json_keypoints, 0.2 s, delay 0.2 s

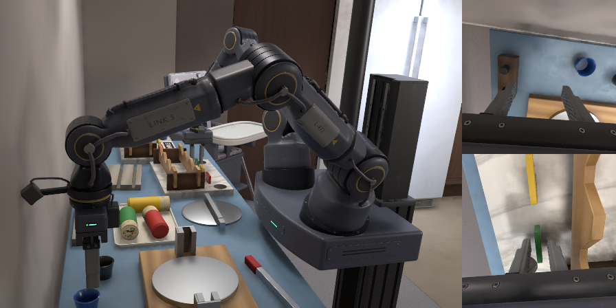R 239 -624 49, 0 0 -100, 100 5 0, 24. L 614 319 172, 0 0 -100, 5 -100 0, 69. Base. Camera 592 1028 590, -27 -92 -29, -96 27 6
{"right": {"points": [239.1, -624.6, 169.3, 217.1, -625.4, 49.3, 261.1, -623.4, 49.3]}, "left": {"points": [613.1, 319.0, 292.4, 615.5, 274.6, 172.4, 611.5, 363.6, 172.5]}, "base": [0.0, 0.0, 0.000]}

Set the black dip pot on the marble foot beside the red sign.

{"right": {"points": [245.0, -611.8, 244.5, 223.0, -611.6, 124.5, 267.0, -611.9, 124.5]}, "left": {"points": [613.1, 319.1, 292.4, 615.5, 274.7, 172.3, 611.4, 363.7, 172.4]}, "base": [0.1, -0.2, 0.000]}
